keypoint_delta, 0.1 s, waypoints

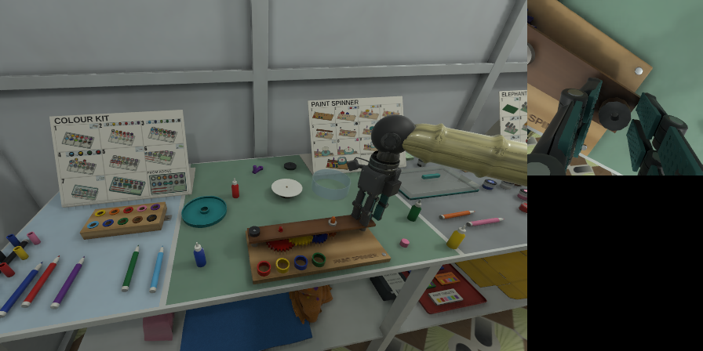R 286 428 473, 0 100 0, 89 0 45, 39. Base. Camera 1305, 0 54 84, 100 0 0

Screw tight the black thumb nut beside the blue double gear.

R499500500518500510484500492 B501500500
